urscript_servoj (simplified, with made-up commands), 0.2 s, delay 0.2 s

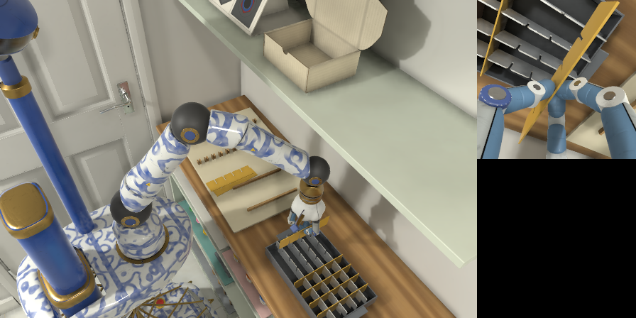R joints 29 29 -11 94 7 58 -125, 451 -287 134, 1 1 -100, 12 99 1, 0, tips 0 -10 144, 6 3 143, -6 3 143. Torso joints 539. Base. Camera -97 -723 1126, 41 57 -72, 80 -60 -1
servoj([0.4988, 0.5001, -0.1871, 1.6433, 0.1197, 1.0075, -2.1750])
rq_move(255)
set_thumb([0.000, -0.010, 0.144])
set_index([0.006, 0.003, 0.143])
set_middle([-0.006, 0.003, 0.143])
set_torso([0.539])
set_base([0.000, 0.000, 0.0000])

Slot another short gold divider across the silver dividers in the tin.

servoj([0.6073, 0.5915, -0.1875, 1.5550, 0.1311, 1.0031, -2.2840])
set_thumb([0.000, 0.001, 0.138])
set_index([-0.007, -0.004, 0.134])
set_middle([0.007, -0.004, 0.135])
set_base([0.000, 0.000, 0.0001])
